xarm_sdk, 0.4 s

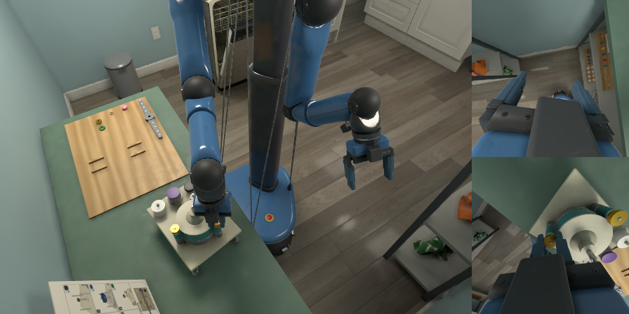R 547 173 165, 0 0 -100, 48 -88 0, 24. L 254 497 237, 24 40 -88, 66 -73 -15, 94. Base. Camera 838 447 930, -52 -35 -78, -52 86 -4
right.set_servo_cartesian([546.6, 173.4, 164.6, -179.9, 0.0, 28.9])
right.set_gripper_position(214)
left.set_servo_cartesian([254.3, 496.8, 237.2, -170.5, -26.4, 37.9])
left.set_gripper_position(850)
base.move(0.0, 0.0, 0.0)

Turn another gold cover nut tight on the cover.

right.set_servo_cartesian([546.8, 173.3, 164.3, -179.9, 0.0, 1.6])
right.set_gripper_position(109)
base.move(-0.1, -0.1, 0.0)
